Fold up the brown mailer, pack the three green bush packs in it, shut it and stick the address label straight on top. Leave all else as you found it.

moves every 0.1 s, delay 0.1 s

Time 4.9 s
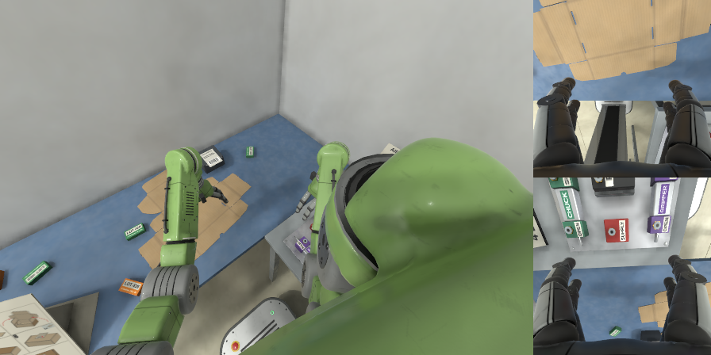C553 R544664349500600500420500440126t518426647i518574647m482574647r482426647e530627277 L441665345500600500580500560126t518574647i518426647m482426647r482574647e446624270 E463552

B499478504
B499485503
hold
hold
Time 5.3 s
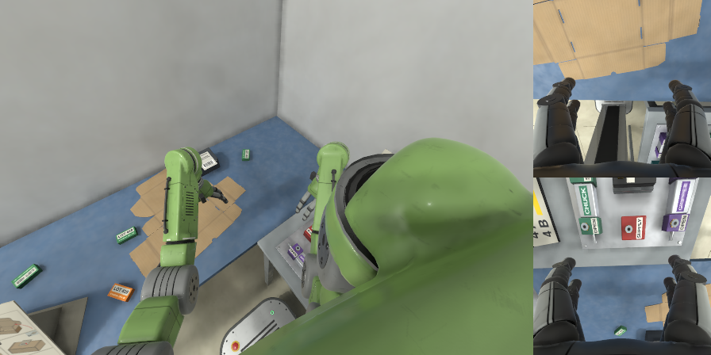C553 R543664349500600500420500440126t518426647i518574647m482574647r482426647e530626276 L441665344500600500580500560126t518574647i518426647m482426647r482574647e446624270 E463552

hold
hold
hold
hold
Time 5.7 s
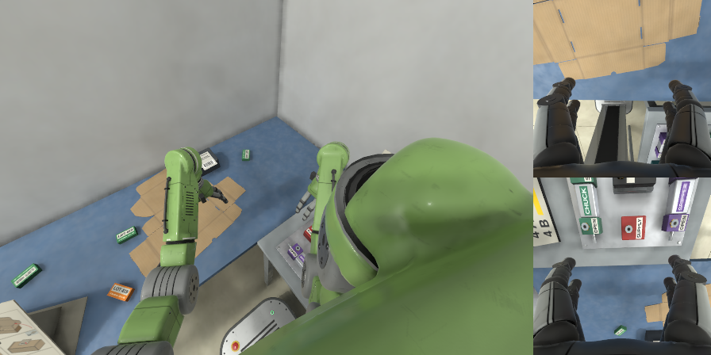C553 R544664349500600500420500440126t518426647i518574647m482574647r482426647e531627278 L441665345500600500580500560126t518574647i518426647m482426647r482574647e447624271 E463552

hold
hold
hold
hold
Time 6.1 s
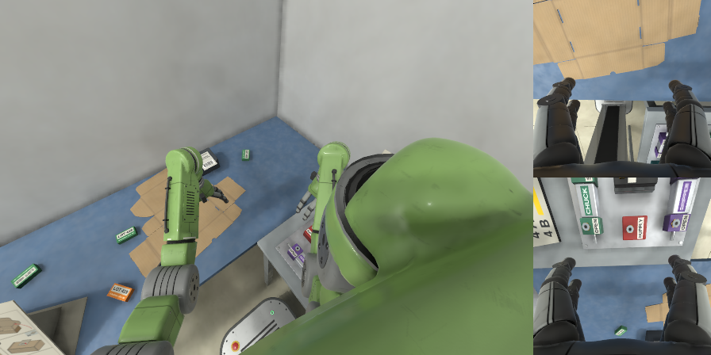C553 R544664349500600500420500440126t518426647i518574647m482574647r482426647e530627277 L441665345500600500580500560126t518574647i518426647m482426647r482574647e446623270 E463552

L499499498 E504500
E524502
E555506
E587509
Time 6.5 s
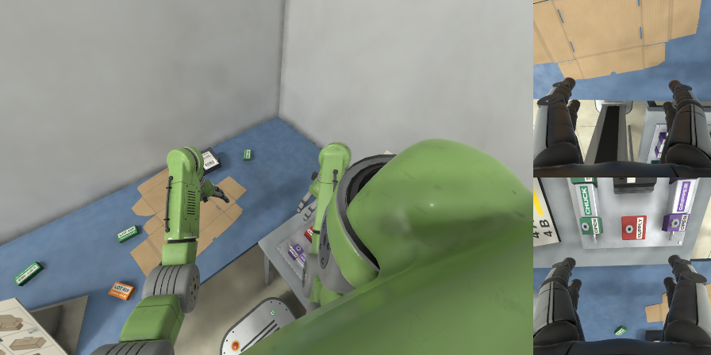C553 R547664348500600500419500442126t518426647i518574647m482574647r482426647e532627277 L444665346500600500581500558126t518574647i518426647m482426647r482574647e448623272 E464553

E608511
E609511
E590509
E557506
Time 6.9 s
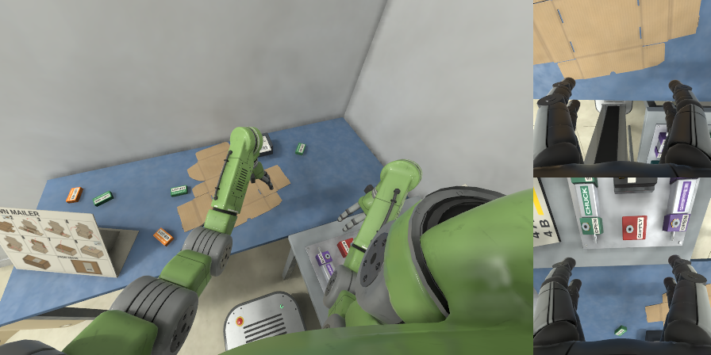C555 R586663322500600500403500477126t518426647i518574647m482574647r482426647e545626261 L490665359500600500597500523126t518574647i518426647m482426647r482574647e465623289 E487555

hold
hold
hold
hold
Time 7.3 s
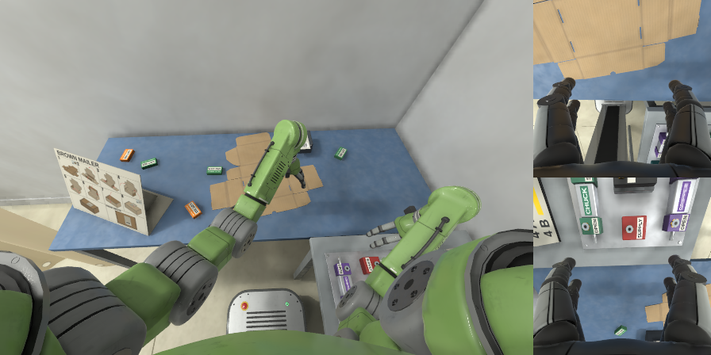C556 R601663303500600500400500496126t518426647i518574647m482574647r482426647e549626252 L514664358500600500600500504126t518574647i518426647m482426647r482574647e477623294 E498556

hold
hold
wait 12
R496499503t500501500i500499500m500499500r500501500 L482501507504499503500t500499500i500501500m500501500r500499500
R493498508t500507500i500494500m500494500r500506500 L465503516509498507500t500493500i500507500m500507500r500493500
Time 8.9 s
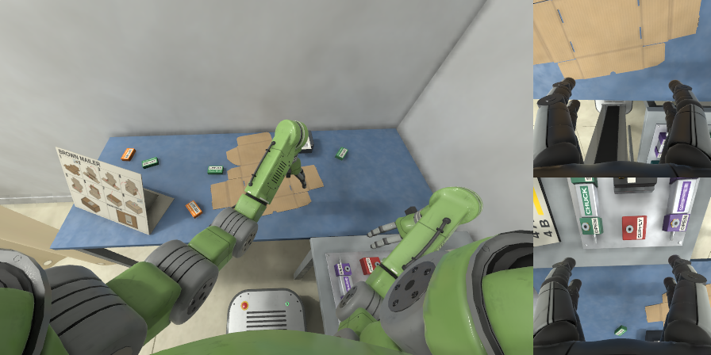C556 R601663303500600500400500496126t518426647i518574647m482574647r482426647e549626252 L514665359500600500600500504126t518574647i518426647m482426647r482574647e477623294 E498556

R491499511t500512500i500488500m500488500r500512500 L456504521511498509500t500488500i500512500m500512500r500488500
R492500512t500511500i500489500m500489500r500511500e502495503 L456502522512498510500t500489500i500512500m500512500r500488500
R493500513t500509499i500489499m500489499r500511499e502493504 L458499520514500511500t500491500i500511500m500511500r500489500
R493500513t500506500i500489500m500489500r500511500 L460496518517503514500t500494500i500511500m500511500r500489500
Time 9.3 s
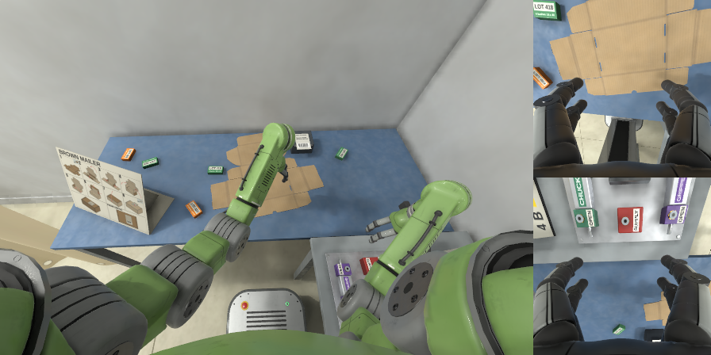C556 R599664308500600500400500496108t518438647i518562647m482562647r482438647e550625253 L497666368487598516599512508108t518562647i518438647m482438647r482562647e472626292 E498556

R492501513t500505500i500489500m500489500r500511500 L464489515521506517500t500495500i500511500m500511500r500489500
R492500513t500505500i500488500m500488500r500512500 L468481514523509518500t500495500i500511500m500511500r500489500
R490500514t500507500i500489498m500489498r500511498 L473470513525512519500t500493500i500511498m500511498r500489498
R489500515t500508500i500489493m500489493r500511493 L477460512526513519500t500492499i500511493m500511493r500489493
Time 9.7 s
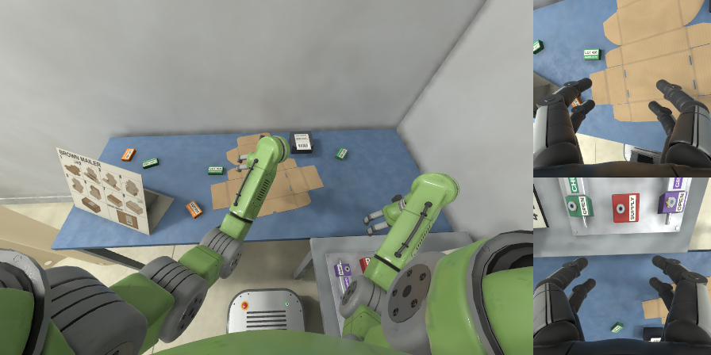C556 R596664314500600499400500496087t518445647i518549647m482549647r482451647e551624255 L482661376469584544594533505088t518555647i518451647m482451647r482549647e468632284 E498556

R488500516t500508500i500488487m500488487r500512487 L483450511527515519500t500492499i500512488m500512488r500488488
R488500516500501501500t500509498i500488486m500488486r500512486 L484444513527514518500t500491498i500512486m500512486r500488486
R487500517t500509494i500496493m500496493r500504493 L471447521524509516500t500491494i500504493m500504493r500496493
R486500517t500509491i500497495m500497495r500503495 L456453530522503514500t500491492i500504495m500504495r500496495
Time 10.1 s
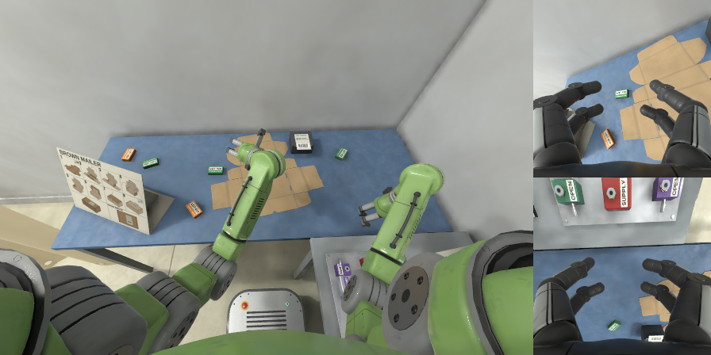C556 R591665321499600499400499497061t518456646i518533633m482533633r482467633e552623258 L474640383463552577584554503062t518544645i518467634m482467634r482533634e464638274 E498556

R485501518t500510488 L446455533521500514500t500490488
R483500518t500510493i500497499m500497499r500503499 L442453531520500515500t500490493i500503499m500503499r500497499
R482500517t500510499i500488495m500488495r500512495 L439449526520501517500t500490499i500512495m500512495r500488495
R482499517t500498501i500500499m500500499r500501500 L436446522520502520500t500502500i500500499m500500499r500500499
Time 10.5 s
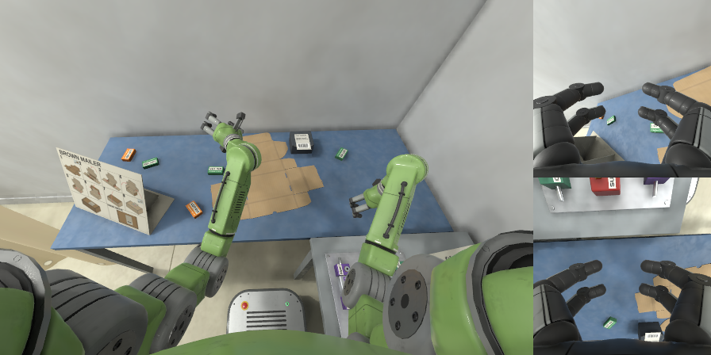C556 R585665329499600499400499497046t518468634i518531631m482531631r482469631e553623262 L451620396456522587571567520046t518532634i518469631m482469631r482531631e458639274 E498556

R481499516t500499496i500501500m500501500r500499500 L433445516519504524500t500500496i500499499m500499499r500501499
R480499516t500497496i500506502m500506502r500494502 L430445511518506529500t500502496i500494502m500494502r500506502
R479500516t500501497 L425451503513510536500i500497501m500497501r500503501
R479500516t500501498 L432462497507513541500t500500499
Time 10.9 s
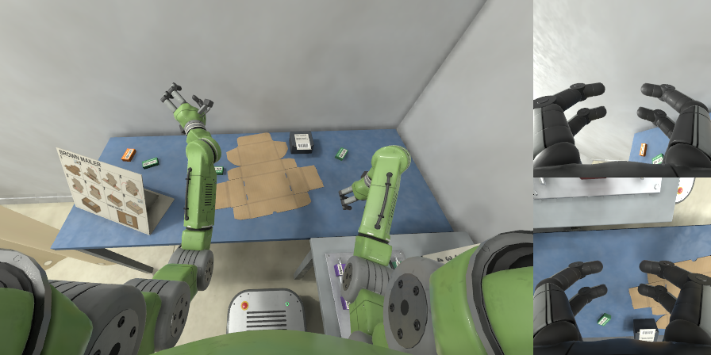C556 R577666336499600499400499497046t518468632i518530630m482530630r482470631e553622265 L424597403461484591546582534045t518531632i518470630m482470630r482530630e449639276 E498556

R478499515 L478482499500521540500t500500499e481413476
R478499514t500500499 L528500505494530539500e490403481
R479500513 L567521505483542544500
R480499512 L594550501468553548500e493426489
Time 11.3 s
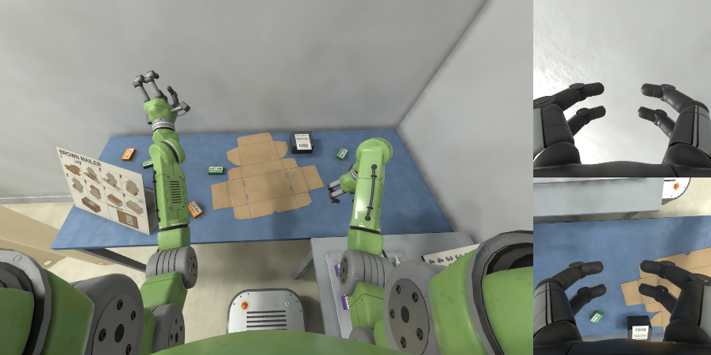C556 R569665343500600499400500497046t518469631i518531631m482531631r482469631e553622269 L413588404479465591515591538046t518531631i518469631m482469631r482531631e443631274 E498556

R479500511 L594588492454552547500e494450494
R479499511 L566609480450541542500e494472500
R479498510 L525590471460527532500e494486506
R479499509 L508566471471520525500e494495510
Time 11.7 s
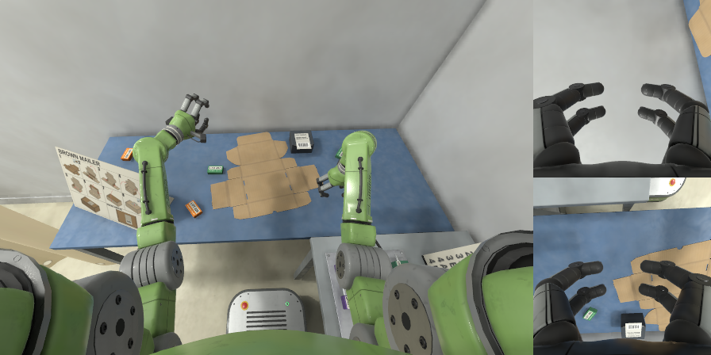C556 R559664348499600499400499497046t518469631i518531631m482531631r482469631e550620274 L443617401540520589469595493046t518531631i518469631m482469631r482531631e440611271 E498556

R479499509 L510557469473518522500e498496509
R480499507 L518550468476518520500
R482498506 L529540467479519520500
R483499505 L535536466480520519500e509498510
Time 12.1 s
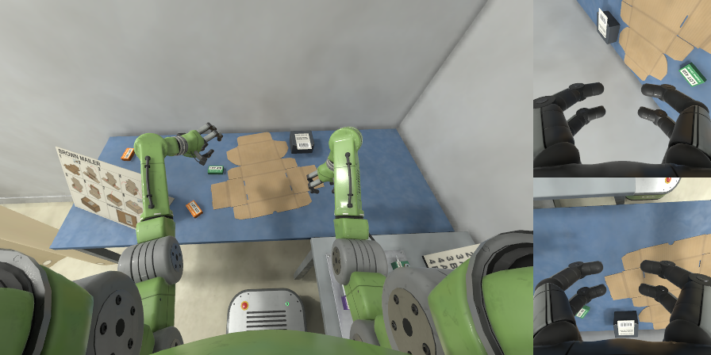C556 R551664351499600499400499497046t518469631i518531631m482531631r482469631e549619276 L449643387547562563438574473046t518531631i518469631m482469631r482531631e440610273 E498556

R484499505501500500500 L533531465481520520500e511499510
R484499504 L526527466482519520500
R484498504 L519522467483517520500
R485499503500500500500 L514519468485516520500
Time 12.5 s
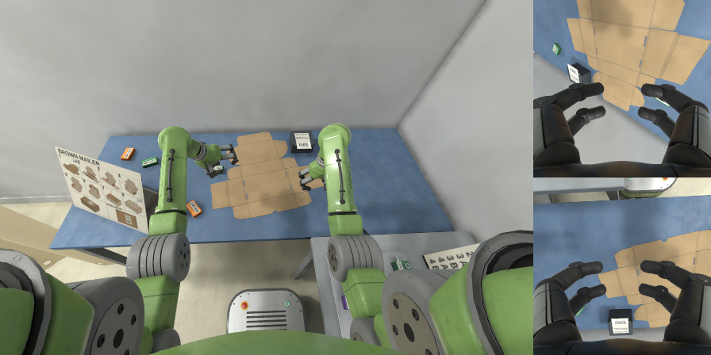C556 R544663354500600500400500497046t518469631i518531631m482531631r482469631e546618278 L460656372538587531414546476046t518531631i518469631m482469631r482531631e444608275 E498556

R485499503e495487503 L508514470487515520500e512501507
R486499502e496486502 L504510472488514520500e507504505
R486498502e498494501 L500505475489513520500e511497506
R487499501 L498502478490512519500
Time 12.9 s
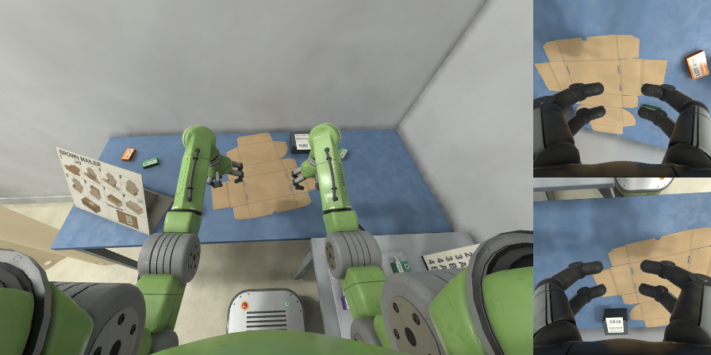C556 R538665356500600500400500497046t518469631i518531631m482531631r482469631e544616280 L461665359514599508402515488046t518531631i518469631m482469631r482531631e449609276 E498556

R492498501 L499499488494508512500
L501499496
hold
L501499499500501500500
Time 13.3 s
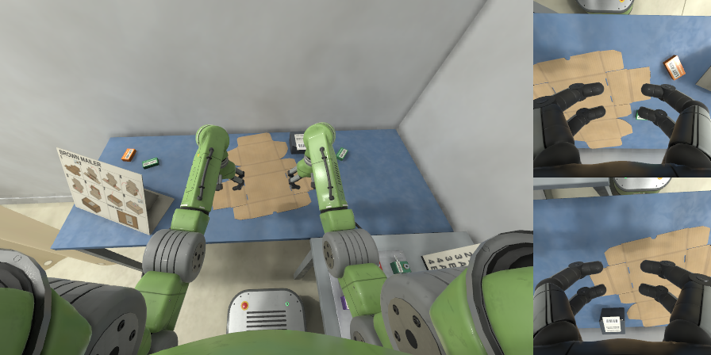C556 R535665356500600500400500497046t518469631i518531631m482531631r482469631e543616281 L459665354500600500400500497046t518531631i518469631m482469631r482531631e451608277 E498556

L501499499
hold
R500499498
R500499498
hold
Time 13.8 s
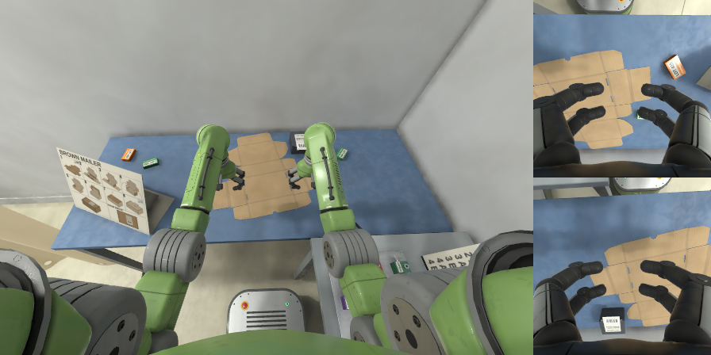C556 R535665356500600500400500497046t518469631i518531631m482531631r482469631e543616280 L460665354500600500400500497046t518531631i518469631m482469631r482531631e452608277 E498556

hold
R500501498e499501501 L500501499e501502502
R500507498e499507501 L500507499e501507502
R500515499e500513500 L500515499e500513502
R500519499e500516501 L500519499e500516501
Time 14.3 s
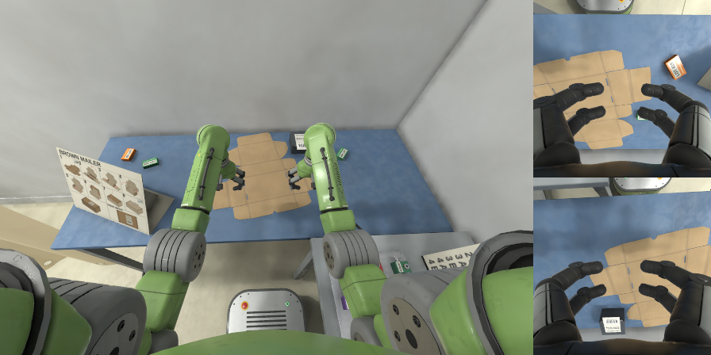C556 R535665356500600500400500497046t518469631i518531631m482531631r482469631e543616280 L460665354500600500400500498046t518531631i518469631m482469631r482531631e452608278 E498556

R500517499e500516501 L500517499e500516501
R500515499e500516501 L500515499e500516501
R500515499e500516501 L500515498e500516501
R500516499e500516501 L500515498e500516501
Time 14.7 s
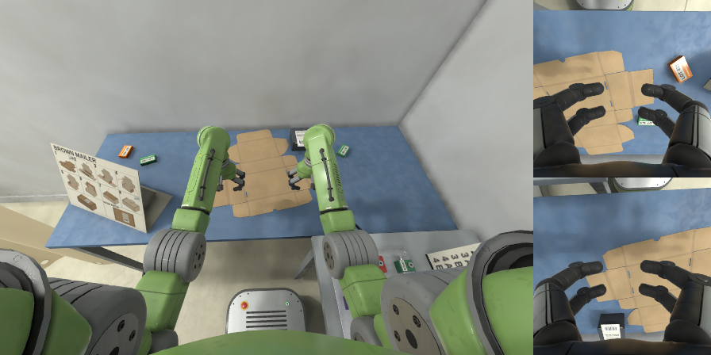C556 R535666356500600500400500497046t518469631i518531631m482531631r482469631e543616280 L460666354500600500400500498046t518531631i518469631m482469631r482531631e452608277 E498556

R500514499e500515501 L500514499e500515502
R500514499e500515501 L500514499e500515502
R500513499e499515501 L500514499e501515502
R500515499e500515501 L500515499e500516501
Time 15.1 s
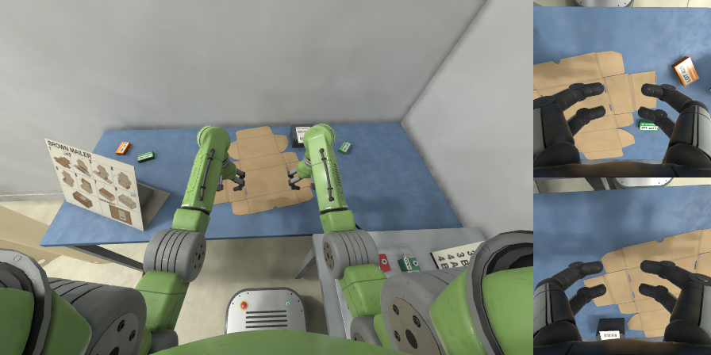C556 R535666356500600500400500497046t518469631i518531631m482531631r482469631e543616280 L460666354500600500400500498046t518531631i518469631m482469631r482531631e452608278 E498556

R500514499e500515501 L500514499e500515502
R500515499e500515501 L500514499e500515501
R500514499e500515501 L500514499e500515502
R500514499e500515501 L500514499e500515502
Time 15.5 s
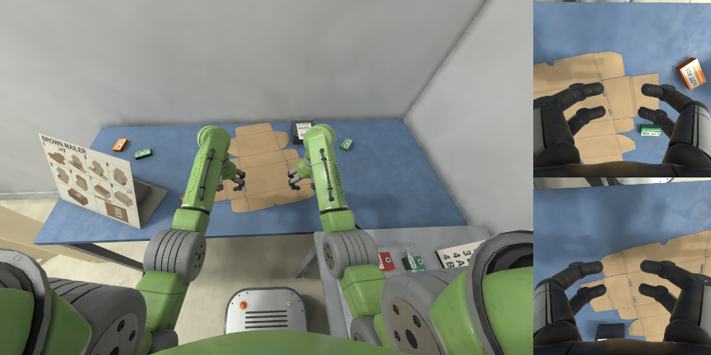C556 R535666356500600500400500497046t518469631i518531631m482531631r482469631e543616280 L460666354500600500400500498046t518531631i518469631m482469631r482531631e452608277 E498556

R500509499e499513502 L500510499e500513502
Re499508502 Le500508502
hold
hold
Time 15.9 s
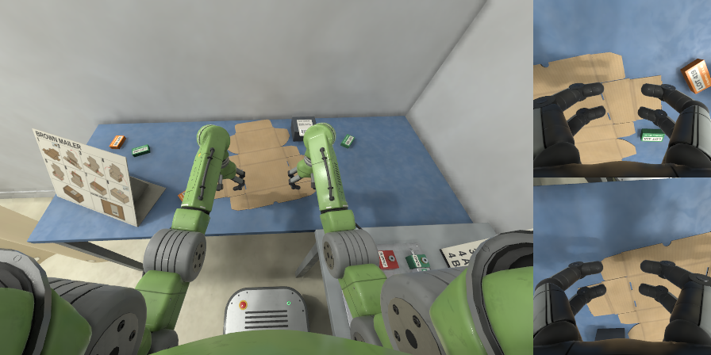C556 R535665356500600500400500497046t518469631i518531631m482531631r482469631e543616280 L460665354500600500400500498046t518531631i518469631m482469631r482531631e452608277 E498556

hold
hold
R500505518506500501500 L497505515507497500500
R500509538512499502500 L494510531514493500500
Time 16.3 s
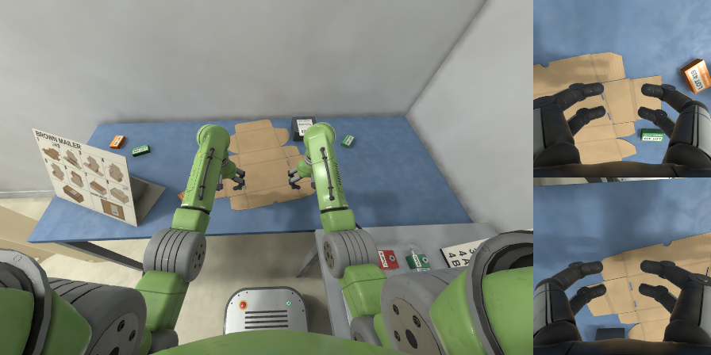C556 R535665357500600500400500497046t518469631i518531631m482531631r482469631e543616281 L460665355500600501400500497046t518531631i518469631m482469631r482531631e452608278 E498556

R500511548515498503500 L493513540517492501500
R499511549516498503500 L493514541518492501500
R499511548516498503500 L493513541519492501500
R500510548517499503500 L492513540519492501500
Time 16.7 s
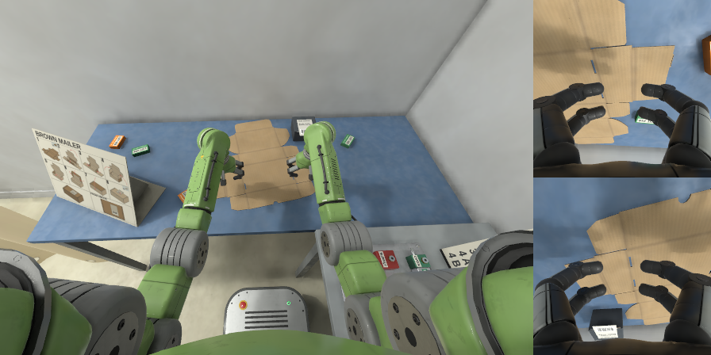C556 R534670376495598519400496495046t518469631i518531631m482531631r482469631e544620287 L457671372498597523401501486046t518531631i518469631m482469631r482531631e451613280 E498556

R500510547517499503500 L493512539519492501500
R500511547517499503500 L493513539519492501500
R499511548517498503500 L493514540519491501500
R499511548517498503500 L493516540519492501500
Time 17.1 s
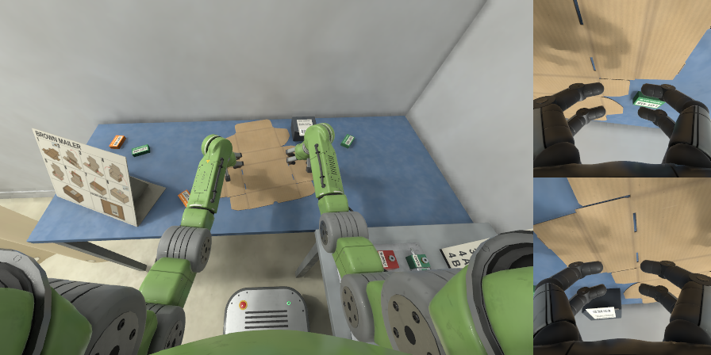C556 R534675397490591539401493492046t518469631i518531631m482531631r482469631e544621294 L454676390492589546403504475046t518531631i518469631m482469631r482531631e452619283 E498556

R500511548516499503500 L494523536517493501500
R500513547516499502500 L495528529514494501500
R500519541514499502500 L497524516509497501500
R499525531511499502500 L499515504
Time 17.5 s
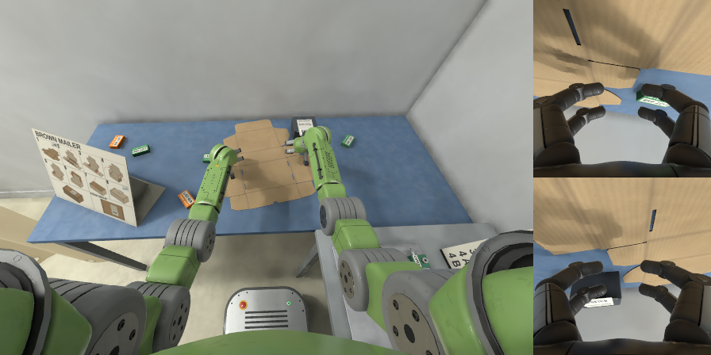C556 R534680417486581557401491488046t518469631i518531631m482531631r482469631e545620303 L451686404486578561406509467046t518531631i518469631m482469631r482531631e452622289 E498556

R500521516507500501500 L500511498
R500514504504500500500 L500509498
R500510498 L500505498
R500508498
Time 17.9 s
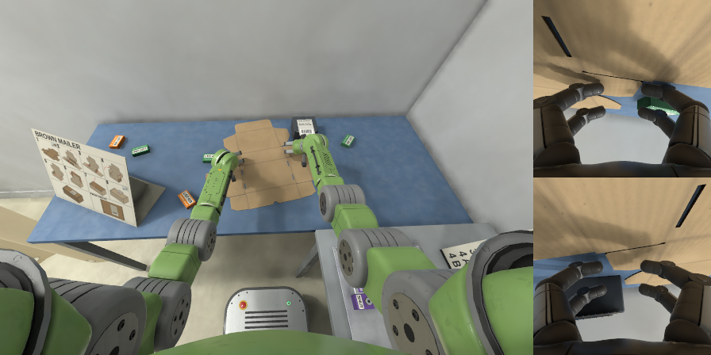C556 R534689424484576563401491486046t518469631i518531631m482531631r482469631e545616311 L451690405486576563406509468046t518531630i518469631m482469631r482531631e453623290 E498556

R500505499
hold
hold
R498501496 L502501498
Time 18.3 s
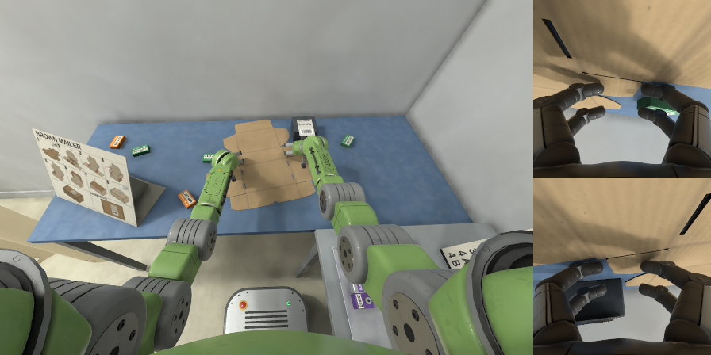C556 R534690425485576563401492486045t518469630i518531631m482531631r482469631e545616312 L451690405486576563406509468046t518531630i518469631m482469631r482531631e453624290 E498556

R497500493 L504500496
R496500490 L503500493
R497500488 L500500490
R497501487t500500501 L498500487
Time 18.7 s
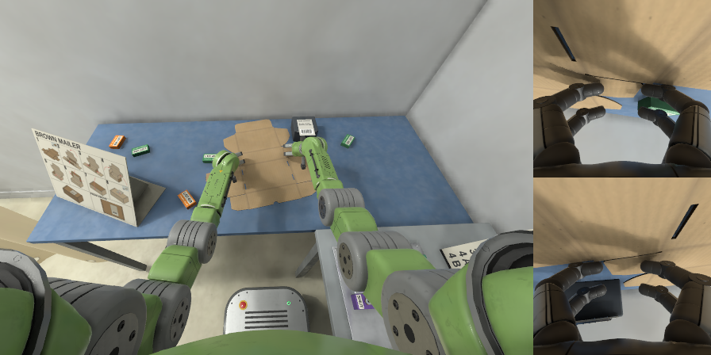C556 R533690422485576563401492486046t518469630i518531631m482531631r482469631e545618309 L452690403486576563406509468046t518531631i518469631m482469631r482531631e453624289 E498556

R497501486 L497500486
R496501484 L496500486t500501500
R495501482 L496501486
R495501480500501501500 L495501484500501500500
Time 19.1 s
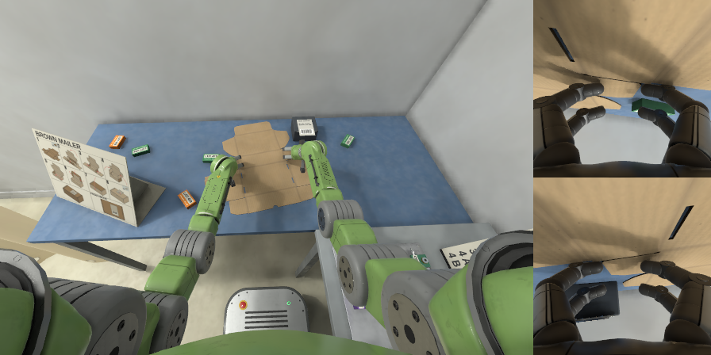C556 R532690417485576563401492486046t518469631i518531631m482531631r482469631e544623303 L451690398486576563406509468046t518531630i518469631m482469631r482531631e452626283 E498556

R496501478500502501500 L495500483
R497501476500503500500 L495500483500502500500
R498501475500503500500 L497500483500503500500t500501501
R500501474499503500500 L499500484500503499500
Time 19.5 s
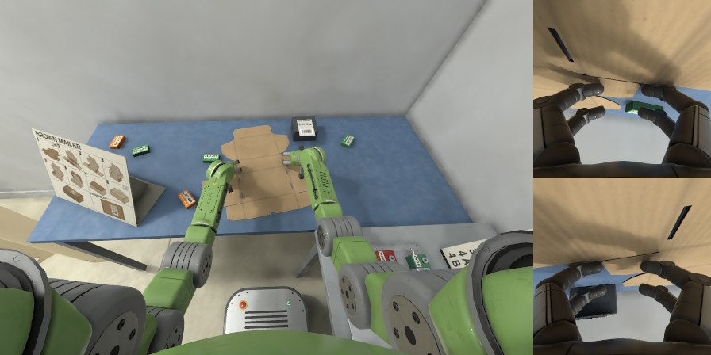C556 R530690409487576564401492489046t518469631i518531631m482531631r482469631e544628294 L449690391487576563405509470046t518531630i518469631m482469631r482531631e451628277 E498556

R503501474499504501500 L501500486501503500500
R507501475500505501500 L505500489501504500500
R510501476500505500500 L509501491500505500500
R512501477500505500500t500500499 L510501493500506500500
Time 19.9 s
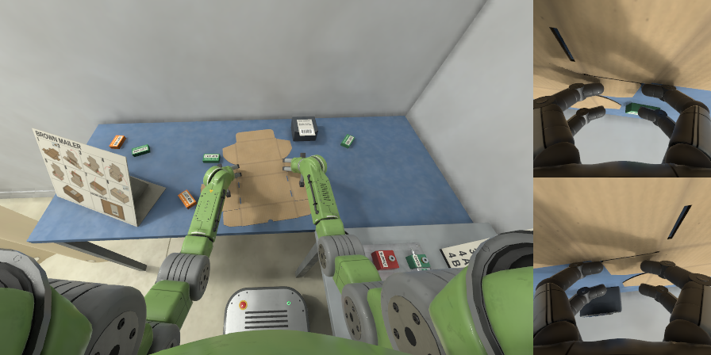C556 R532690399490576564401491495046t518469631i518531631m482531631r482469631e544633283 L451690387491576565404509475047t518532631i518469631m482469631r482531631e450629270 E498556

R512501478500505500500 L510501494500506500500
R511501480500505500500t500499500 L510501495500505499500t501499500
R509501481500505500500 L509501496500504499500
R508501483500505500500 L508501496500504499500
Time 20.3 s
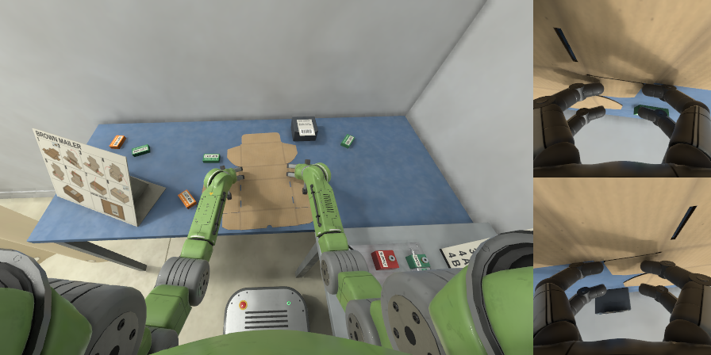C556 R537690391494576565400491502046t518469630i518531631m482531631r482469631e545635274 L455690385496576565402509483047t519532631i518469631m482469631r482531631e450630268 E498556

R507501484500505500500t501499500 L507501497500504500500t500499500
R504501490 L504501498500503499500
hold
Lt500498500
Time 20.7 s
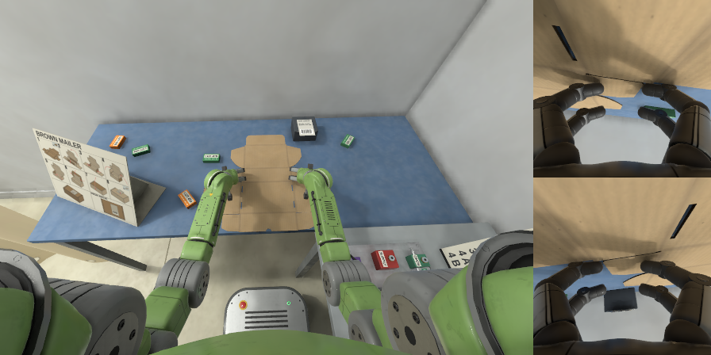C556 R539690386498576565401491507046t519469630i518531631m482531631r482469631e546637269 L457690384499576565401509488047t519532631i518469631m482469631r482531631e450630268 E498556

R500501498
Lt499499500
R500500499499500500500 L501500500499500500500
R502496502494499501500t500500501 L499496502495501499500
R504491504489498501500 L496491504490502499500t500499501
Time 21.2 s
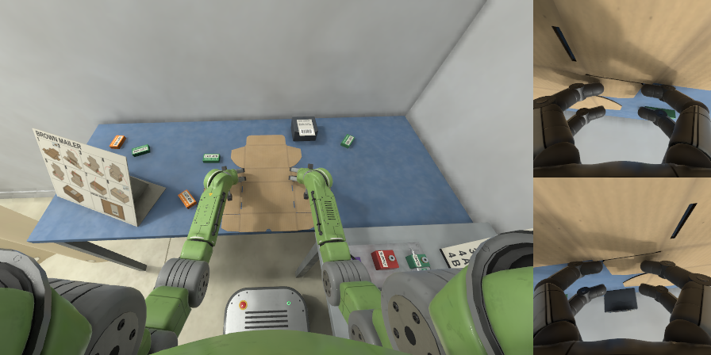C556 R539690386498577564401492507046t519469630i518531631m482531631r482469631e546637269 L457690384499577564401509488046t518531631i518469631m482469631r482531631e450630268 E498556

R503491505486497501500t499500501 L496491504486503499500
R501496503484496501500 L499495502484504498500t501500500
R500499501483496501500t499500500 L500499501483504498500
R500500500483496500500 L500500500483504499500
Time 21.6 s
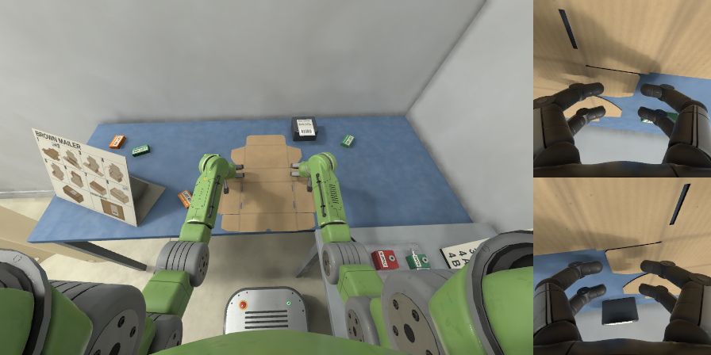C556 R540688387494588547400491504046t518468631i518531631m482531631r482469631e546632278 L456688385504588547401509491045t519530631i518469631m482469631r482531631e450625276 E498556

R500500500483496500500 L500500500483504499500t500501500
R500500500483496501500 L499500500483503498500
R500501501483496501500 L499501500483503498500
R500502501483496500500 L500501500483504499500
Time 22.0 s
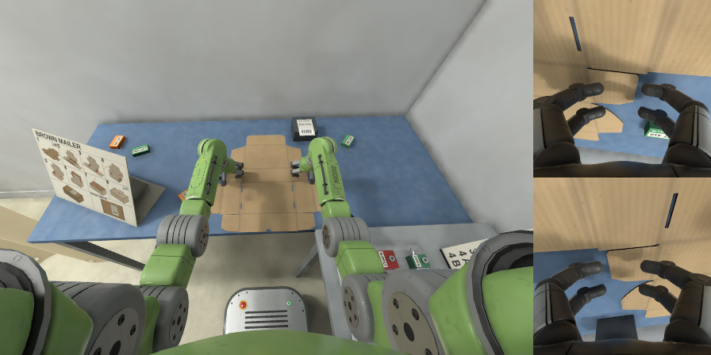C556 R540689387491597524400491500046t518469631i518531631m482531631r482469631e546625292 L456689384508597525401509493046t519531631i518469631m482469631r482531631e449617290 E498556

R500501501483496500500 L501501500483504499500
R500501500484497500500 L500501500484504499500
R500503499490498501500e500480525 L500504499490502499500e499487528
R500507498 L500507498
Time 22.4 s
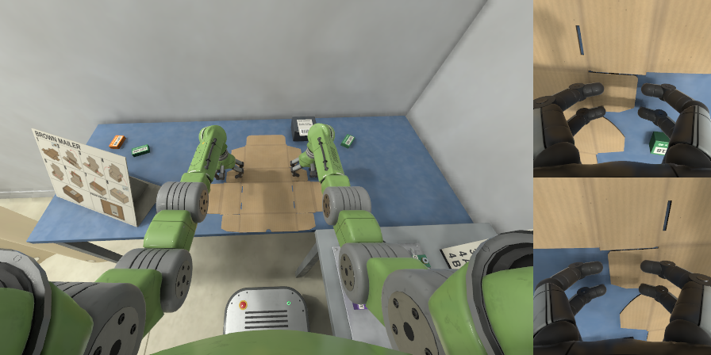C556 R540690387491600502400491497046t518469631i518531631m482531631r482469631e546614308 L456690384510600502401510497046t519531631i518469631m482469631r482531631e449607306 E498556

R500509497 L500510496
R500507498 L500506498
R500506497 L500505498
hold
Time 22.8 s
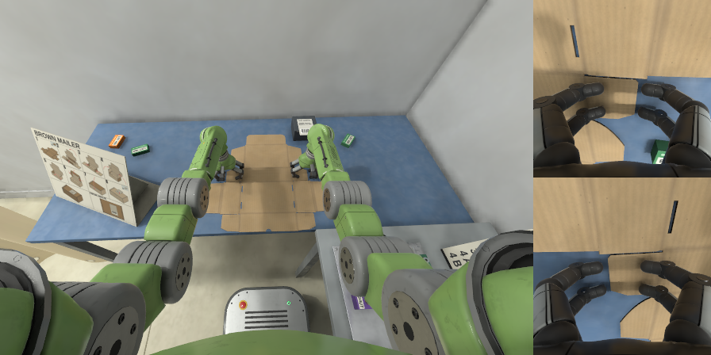C556 R540693387490600500401490497046t518469630i518531631m482531631r482470630e547612311 L456693384510599501401510496046t519531631i518469631m482469631r482531630e449607310 E498556

Lr500501500
hold
Rt501500501r500499501
hold
R499501497r500498501 L501500499500501499500t499500501
R497501497t500499501 L504500499r500502501
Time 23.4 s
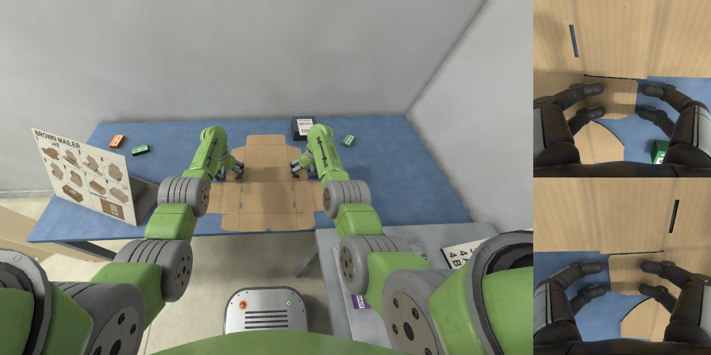C556 R540693387490600501401490497045t519470630i518531631m482531631r482470630e546611312 L456693384510600500401510496046t519531630i518469631m482469631r482530630e449606310 E498556

R494501497 L506501499
R492502498 L508501499r500501501
R492502498 L508502498
L505502498r500500501
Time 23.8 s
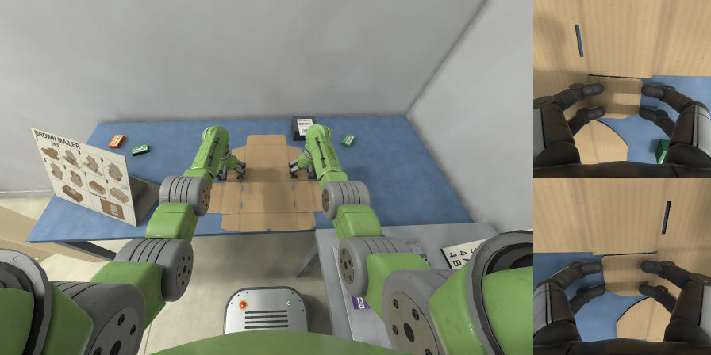C556 R538693387491600500400491497047t519468631i518531631m482531631r482468630e546612311 L458693384510599500401510497047t518532631i518469631m482469631r482532630e450606311 E498556

L503502498
R498501498499500506500t500502500 L502501498500500495500
R498499498499501510500t500503500r500502500 L502498498500500490500r500498501
R498495498500501511500 L501495498500500489500t501496499
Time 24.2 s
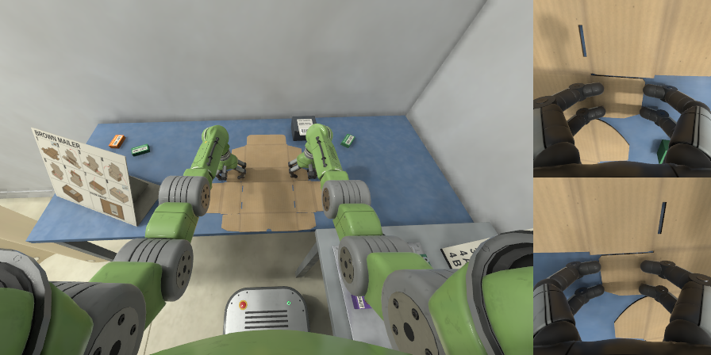C556 R538692387486599500401486497049t519466631i518531631m482531631r482466631e546611312 L459692385514599501401514497048t518534631i518469631m482469631r482533631e450606311 E498556

R498492498500500510500t500504500r500503500 L501492498500500490500r500497500
R497488498500500509500t499505499r500504500 L503488498501500491500t501495499
R496484499500500507500t499506499 L504484498501500492500t500495498r500496499
R493482498 L507483498500500496500t500494498
